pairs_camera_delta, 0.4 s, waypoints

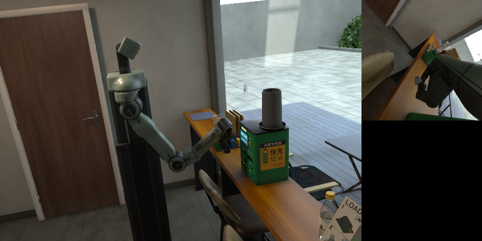R 287 194 1844, 37 85 36, -21 -30 93, 0, tips 22 43 130, 26 60 130, 8 53 80, -13 50 71. Base. Camera 881, -11 -95 -31

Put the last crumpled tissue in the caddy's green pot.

position x=+0 y=+1 z=-4 rotation rx=+0.3 ry=+0.0 rz=+0.0 thumb thumb_x=+1 thumb_y=+7 thumb_z=-3 index index_x=+0 index_y=-2 index_z=-1 middle middle_x=+0 middle_y=+0 middle_z=+0 ring ring_x=+0 ring_y=+0 ring_z=+0 | base forward=-45 left=+0 turn_left=+0.0
